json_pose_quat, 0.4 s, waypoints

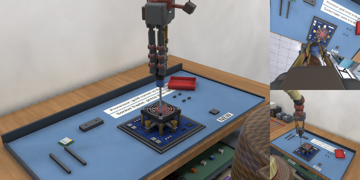R 423 161 257, 1 0 -100, 59 -81 0, 31. Camera -304 622 596, 80 -41 -43, -48 -88 -4
{"arm": {"position": [0.423, 0.161, 0.257], "rotation": [0.001, 0.951, 0.309, 0.005], "gripper": 0.031}}

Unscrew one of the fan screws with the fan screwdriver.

{"arm": {"position": [0.423, 0.162, 0.255], "rotation": [0.000, 0.730, 0.684, 0.005], "gripper": 0.022}}
